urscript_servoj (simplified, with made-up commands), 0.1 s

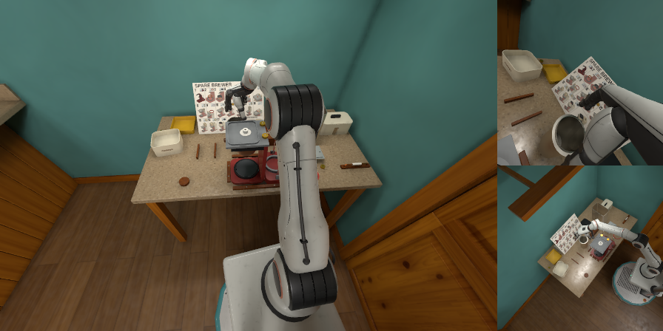R joints 5 37 72 12 47 -52, 818 7 219, -1 0 -100, 94 34 -1, 136, tips 21 -13 176, 33 145 178, 9 148 178, -14 57 94, -31 55 84. Torso joints 474. Base. Camera 17 138 786, 62 -15 -77, -24 -97 0
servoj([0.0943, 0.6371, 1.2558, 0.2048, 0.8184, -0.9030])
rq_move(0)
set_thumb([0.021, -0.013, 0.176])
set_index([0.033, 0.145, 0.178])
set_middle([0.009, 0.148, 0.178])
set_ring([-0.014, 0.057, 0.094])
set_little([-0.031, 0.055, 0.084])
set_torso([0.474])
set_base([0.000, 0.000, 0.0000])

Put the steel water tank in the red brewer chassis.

servoj([0.0934, 0.6462, 1.2784, 0.2292, 0.7853, -0.9128])
rq_move(27)
set_thumb([0.021, -0.006, 0.177])
set_index([0.034, 0.137, 0.178])
set_middle([0.009, 0.137, 0.178])
set_little([-0.030, 0.055, 0.084])
set_base([0.000, 0.000, -0.0001])
